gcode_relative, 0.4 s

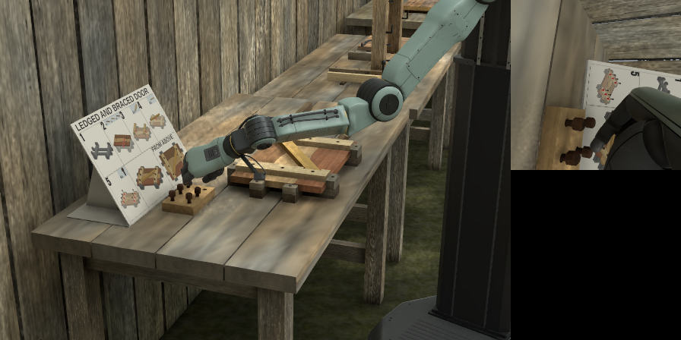R 660 -492 78, -37 -65 -67, 87 -49 0, 14, tips 19 33 149, 21 80 150, 8 52 90, -13 48 80. Base. Camera 2073 911 870, -71 -60 -36, -64 77 -1

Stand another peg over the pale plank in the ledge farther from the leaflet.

G91 G1 X-0.1 Y-0.7 Z-6.5 A0.0 B0.1 C-0.1 S14.3
